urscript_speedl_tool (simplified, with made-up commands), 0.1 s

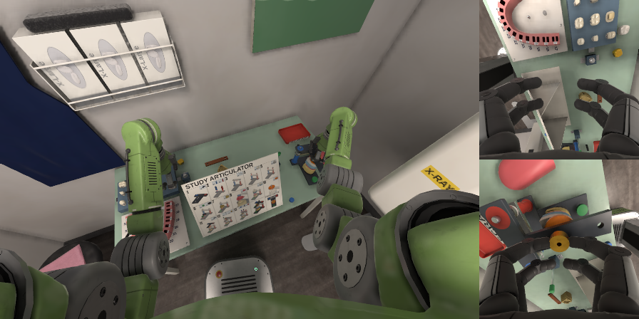R 375 722 511, -10 99 0, -6 0 -100, 21, tips 18 -18 132, 18 19 131, -18 13 130, -18 -13 130. L -270 610 328, 0 100 0, -16 0 99, 49, tips 18 32 130, 18 -32 131, -18 -32 130, -18 32 131. Base. Head -7 56. Camera 1676, 0 83 56, 100 0 0

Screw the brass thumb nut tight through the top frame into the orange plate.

right: speedl(in_tool([-0.002, 0.004, -0.003, 0.00, 0.00, 0.00]), a=5)
right: rq_move(242)
right: set_thumb([0.000, 0.000, 0.000])
right: set_index([0.000, 0.000, 0.000])
right: set_middle([0.000, 0.000, 0.000])
right: set_ring([0.000, 0.000, 0.000])
left: speedl(in_tool([0.000, 0.000, 0.000, 0.00, 0.00, 0.00]), a=5)
left: rq_move(157)
left: set_thumb([0.000, 0.000, 0.000])
left: set_index([0.000, 0.000, 0.000])
left: set_middle([0.000, 0.000, 0.000])
left: set_ring([0.000, 0.000, 0.000])
set_base([0.000, 0.000, 0.00])
set_head([0.00, 0.00])
